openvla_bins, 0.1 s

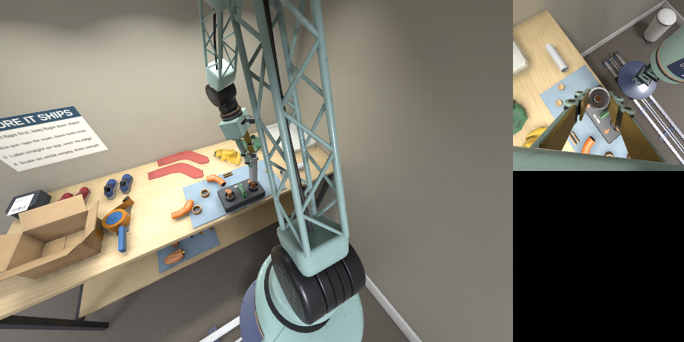R -19 -54 843, 33 71 63, -29 71 -65, 44. Base. Camera 856, 0 -69 -72

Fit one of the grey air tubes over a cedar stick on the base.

128 128 128 128 128 128 49 128 128 128
